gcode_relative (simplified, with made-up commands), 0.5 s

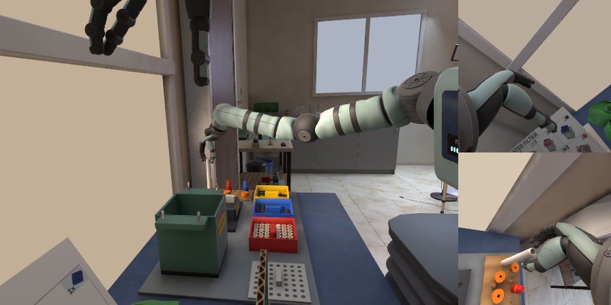R 673 -514 157, 0 0 -100, 76 -65 0, 36, tips 13 15 104, 20 63 105, 5 63 105. L 537 239 445, 34 0 -94, -94 0 -34, 81, tips 13 10 103, 18 -89 104, 3 -90 105. Base. Camera 426 501 413, 15 -96 -22, -99 -15 -4

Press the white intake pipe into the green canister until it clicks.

T1 G91 G1 X-1.7 Y0.1 Z1.7 A0.0 B0.0 C0.0 S35.7
T1 M100 (thumb) -0.1 1.0 0.0
T1 M100 (index) 0.0 -1.2 0.1
T1 M100 (middle) 0.0 -1.3 0.1
